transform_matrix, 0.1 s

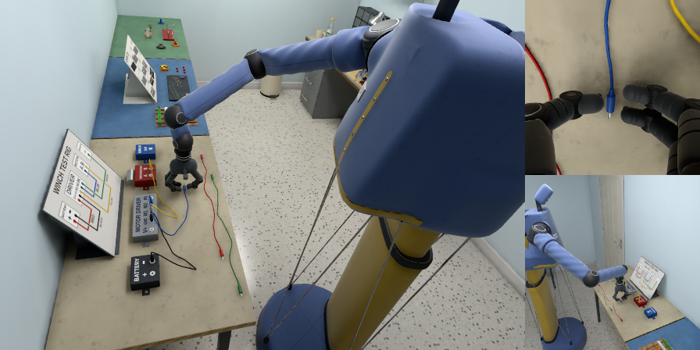R 717 -217 20, 2 -6 -100, 95 31 0, 20, tips 0 -22 158, 15 21 160, -15 21 160. Base. Camera 407 807 1017, -1 -77 -64, -99 -9 13
matrix: -0.308 0.951 0.024 0.717 0.949 0.309 -0.062 -0.217 -0.066 0.003 -0.998 0.020; gripper: 0.020; thumb: 0.000 -0.022 0.158; index: 0.015 0.021 0.160; middle: -0.015 0.021 0.160
base: 0.000 0.000 0.000

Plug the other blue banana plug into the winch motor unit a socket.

matrix: -0.307 0.951 0.022 0.716 0.950 0.308 -0.061 -0.217 -0.065 0.002 -0.998 0.014; gripper: 0.007; thumb: 0.000 -0.014 0.154; index: 0.015 0.014 0.157; middle: -0.015 0.014 0.157
